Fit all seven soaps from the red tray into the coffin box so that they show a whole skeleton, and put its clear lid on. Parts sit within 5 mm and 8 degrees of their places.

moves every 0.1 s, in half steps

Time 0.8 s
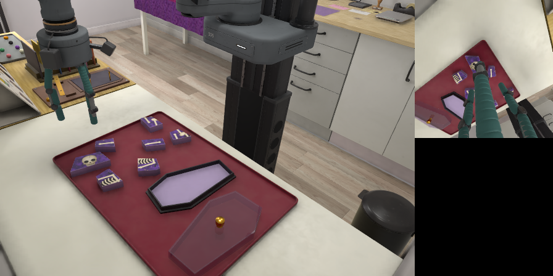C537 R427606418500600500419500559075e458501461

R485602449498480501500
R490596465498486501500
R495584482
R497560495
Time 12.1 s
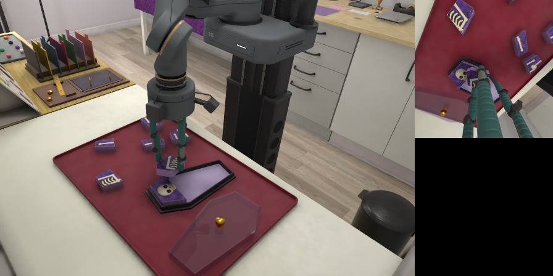C537 R485623403500600500453500588055e488505443

R532510491500590500500
R527514492500580500500
R525516491500568500500
R516512496498546501500
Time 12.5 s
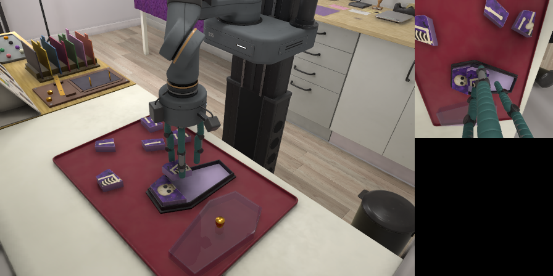C537 R491626402500600500507500600055e492507440

R508506498498524501500
hold
R500500500500502500500
hold
hold
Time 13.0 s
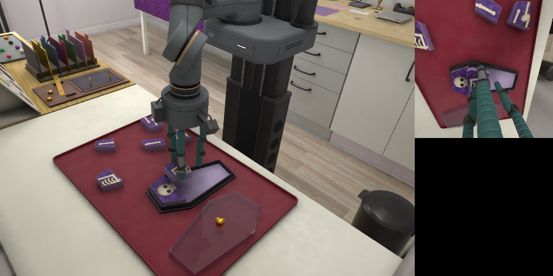C537 R492626402500600500513500599055e492507440

hold
R503504501
R503510501
R500512500
R499510498
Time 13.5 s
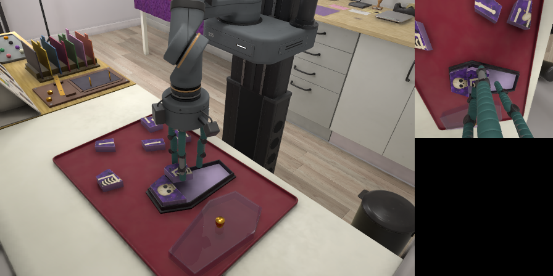C537 R492628402500600500513500599055e493508439

R497510499
R497510499
R500512500500502500500
R500512500
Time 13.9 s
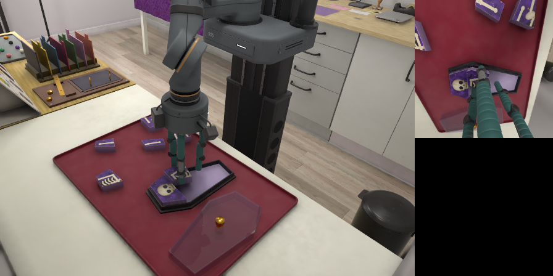C537 R492630401500600500514500599055e492510438

R500510500
R498510501
R498508501
R500506500
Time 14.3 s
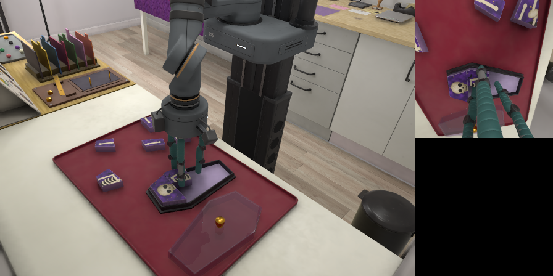C537 R492632402500600500514500599055e492511437

hold
hold
hold
R501500502500500500510
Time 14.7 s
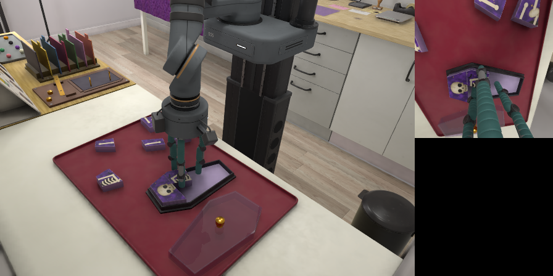C537 R492633401500600500514500599055e492511437

R500500500500500500508
hold
hold
hold
hold
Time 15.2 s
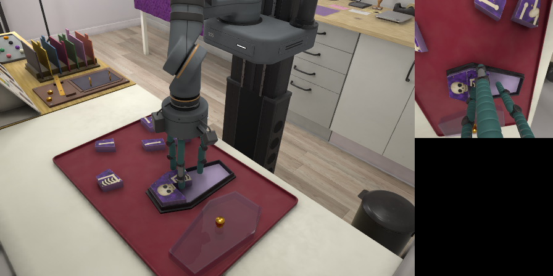C537 R492633401500600500514500599064e492512437

R501494502
R498484501
R488468500500508500500
R473456497500520500497
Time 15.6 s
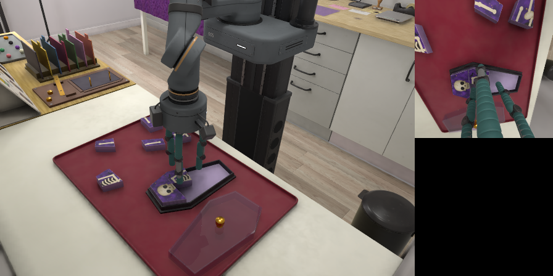C537 R490628401500600500518500598064e492509438

R445456496502540499500
R418466493502560499500
R400484489500574500500
R393500488500582500500
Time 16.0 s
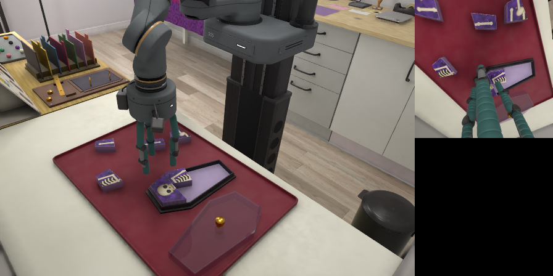C537 R472622400500600500561500580061e482507441

R389512490500584500500
R391522489498582501500
R401526491499574503500
R417526491501562502500
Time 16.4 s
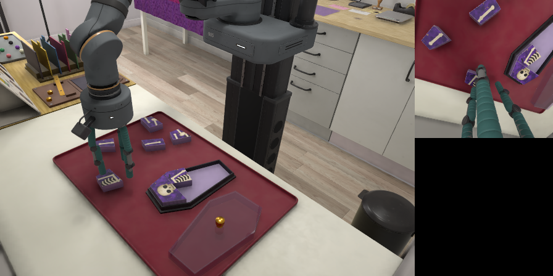C537 R450627398501600500595499533061e469515440

R446518493499540503500
R473510497499520503500
R490504499
hold
